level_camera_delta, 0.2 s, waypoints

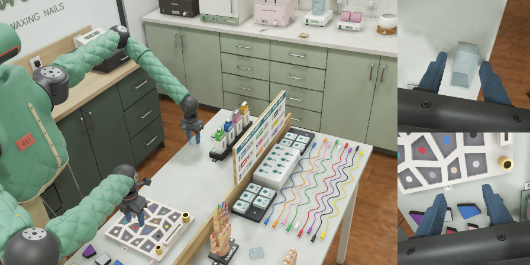R -330 1097 1043, 0 100 0, 86 0 -52, 50. L -133 1223 1697, 0 100 0, -81 0 59, 46. Base. Camera 1246, -5 57 82, 100 9 0

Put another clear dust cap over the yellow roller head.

R500500500500500500500 L500501500501500500476 B500500500
